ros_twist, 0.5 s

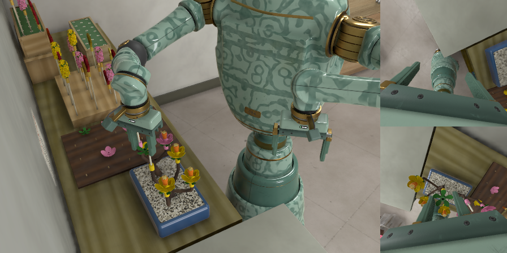R 537 -102 294, 0 1 -100, 18 -98 -1, 43. L 294 222 261, 0 0 -100, 41 -91 0, 110. Base. Camera 1011 473 949, -59 -51 -63, -62 79 -6

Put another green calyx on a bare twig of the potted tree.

right_twist: {linear: {x: -0.019, y: 0.001, z: -0.032}, angular: {x: 0.00, y: 0.00, z: 0.00}}
right_gripper: {position: 0.041}
left_twist: {linear: {x: 0.000, y: 0.000, z: 0.000}, angular: {x: 0.00, y: 0.00, z: 0.00}}
left_gripper: {position: 0.110}
cmd_vel: {linear: {x: 0.000, y: 0.000}, angular: {z: 0.000}}
